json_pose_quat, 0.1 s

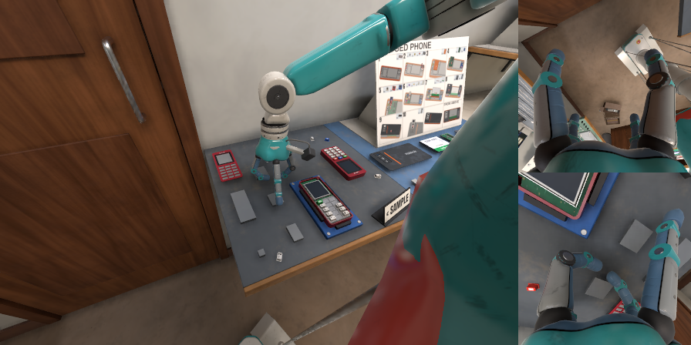R 354 -327 815, -10 8 -99, 63 78 0, 14, tips 0 -14 111, 90 0 114, 0 14 111, -97 0 108. L 452 200 1199, 0 0 -100, 0 -100 0, 126, tips 0 73 123, 73 0 123, 0 -73 123, -73 0 123. Base. Head -45 43. Camera 135 -58 1162, 52 -52 -68, -71 -71 0
{"right": {"position": [0.354, -0.327, 0.815], "rotation": [0.060, -0.331, -0.941, -0.021], "gripper": 0.014, "thumb": [0.000, -0.014, 0.111], "index": [0.090, 0.000, 0.114], "middle": [0.000, 0.014, 0.111], "ring": [-0.097, 0.000, 0.108]}, "left": {"position": [0.452, 0.200, 1.199], "rotation": [0.001, 1.000, 0.000, -0.001], "gripper": 0.126, "thumb": [0.000, 0.073, 0.123], "index": [0.073, 0.000, 0.123], "middle": [0.000, -0.073, 0.123], "ring": [-0.073, 0.000, 0.123]}, "base": [0.000, 0.000, 0.000], "head": [-0.784, 0.751]}

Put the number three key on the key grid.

{"right": {"position": [0.355, -0.327, 0.822], "rotation": [0.062, -0.333, -0.940, -0.022], "gripper": 0.015, "thumb": [0.000, -0.015, 0.111], "index": [0.094, 0.000, 0.111], "middle": [0.000, 0.015, 0.111], "ring": [-0.100, 0.000, 0.104]}}
